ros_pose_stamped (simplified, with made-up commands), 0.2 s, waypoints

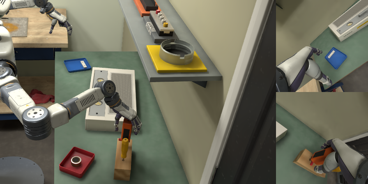R 543 -489 169, -6 -17 -98, 92 -39 1, 70, tips 15 4 125, 21 90 126, 4 89 126, -13 90 122, -28 91 108. L 441 400 227, 0 -1 -100, -95 30 -1, 96, tips 15 13 123, 24 -106 124, 6 -106 126, -10 -40 66, -21 -39 60. Base. Camera 55 -1532 1179, 37 73 -57, 92 -38 10
right_pose: {position: {x: 0.5433, y: -0.4892, z: 0.1693}, orientation: {x: 0.832, y: 0.548, z: -0.070, w: 0.054}}
right_gripper: {position: 0.0702}
right_thumb: {thumb_x: 0.0151, thumb_y: 0.0043, thumb_z: 0.1246}
right_index: {index_x: 0.0208, index_y: 0.0897, index_z: 0.1256}
right_middle: {middle_x: 0.0036, middle_y: 0.0893, middle_z: 0.1256}
right_ring: {ring_x: -0.0128, ring_y: 0.0898, ring_z: 0.1215}
right_little: {little_x: -0.0277, little_y: 0.0912, little_z: 0.1085}
left_pose: {position: {x: 0.4408, y: 0.3997, z: 0.2274}, orientation: {x: -0.593, y: 0.805, z: -0.003, w: 0.000}}
left_gripper: {position: 0.0960}
left_thumb: {thumb_x: 0.0152, thumb_y: 0.0125, thumb_z: 0.1229}
left_index: {index_x: 0.0237, index_y: -0.1057, index_z: 0.1243}
left_middle: {middle_x: 0.0059, middle_y: -0.1058, middle_z: 0.1256}
left_ring: {ring_x: -0.0097, ring_y: -0.0404, ring_z: 0.0661}
left_little: {little_x: -0.0215, little_y: -0.0386, little_z: 0.0599}
base: {forward: 0.0000, left: 0.0000, turn_left: 0.000}

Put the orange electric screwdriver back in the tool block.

right_pose: {position: {x: 0.5433, y: -0.4892, z: 0.1733}, orientation: {x: 0.832, y: 0.548, z: -0.070, w: 0.054}}
right_thumb: {thumb_x: 0.0149, thumb_y: 0.0044, thumb_z: 0.1246}
right_index: {index_x: 0.0207, index_y: 0.0896, index_z: 0.1257}
right_middle: {middle_x: 0.0037, middle_y: 0.0901, middle_z: 0.1257}
right_ring: {ring_x: -0.0128, ring_y: 0.0900, ring_z: 0.1215}
right_little: {little_x: -0.0278, little_y: 0.0912, little_z: 0.1082}
left_thumb: {thumb_x: 0.0147, thumb_y: 0.0118, thumb_z: 0.1236}
left_index: {index_x: 0.0239, index_y: -0.1063, index_z: 0.1247}
left_middle: {middle_x: 0.0059, middle_y: -0.1059, middle_z: 0.1256}
left_ring: {ring_x: -0.0098, ring_y: -0.0404, ring_z: 0.0655}
left_little: {little_x: -0.0213, little_y: -0.0386, little_z: 0.0600}
